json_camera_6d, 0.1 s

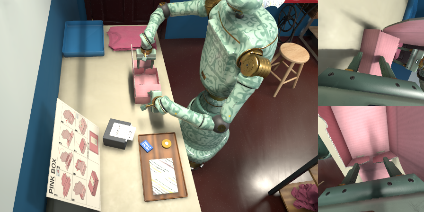R -85 -242 1505, -10 61 79, -99 4 -16, 71. L -50 -42 1362, -37 -18 91, -2 -98 -20, 50. Base. Camera 1123, 10 -60 -79
{"right": {"position": [-0.085, -0.242, 1.505], "rotation": [0.126, 0.794, -0.594, -0.986, 0.037, -0.160], "gripper": 0.071}, "left": {"position": [-0.050, -0.042, 1.362], "rotation": [-0.930, 0.089, -0.356, -0.016, -0.979, -0.204], "gripper": 0.050}, "base": [0.000, 0.000, 0.000]}

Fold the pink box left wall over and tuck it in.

{"right": {"position": [-0.086, -0.235, 1.516], "rotation": [0.123, 0.796, -0.593, -0.988, 0.040, -0.151], "gripper": 0.072}, "left": {"position": [-0.055, -0.058, 1.373], "rotation": [-0.907, 0.065, -0.416, -0.028, -0.995, -0.094], "gripper": 0.050}, "base": [0.000, 0.000, 0.000]}
